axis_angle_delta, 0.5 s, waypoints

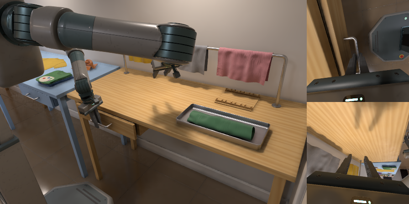R 607 -299 978, 43 61 -67, -82 58 0, 50. L 359 -23 712, 13 0 -99, -99 -1 -13, 12. Base. Camera -269 -960 1419, 68 56 -48, 60 -80 -8

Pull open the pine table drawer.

right position: 0.0 0.0 0.0
left position: -16.3 0.0 0.0; rotation: 0.00 1.00 -0.04 11.1; gripper: 0.0
base: 0.0 0.0 0.0
